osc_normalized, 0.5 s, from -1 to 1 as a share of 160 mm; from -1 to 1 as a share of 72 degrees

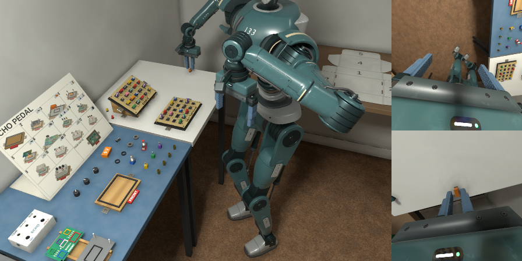R 179 -518 880, 0 0 -100, 72 -70 0, 20. L 292 338 1209, 0 0 -100, 43 -90 0, 110. Base. Camera 618 1064 1817, -21 -73 -65, -95 31 -4

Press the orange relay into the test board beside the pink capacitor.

[-0.001, 0.000, -0.055, 0.001, -0.001, 0.002, 0.64, 0.000, 0.000, 0.000, 0.000, 0.000, 0.000, -1.00, 0.000, 0.000, 0.000]
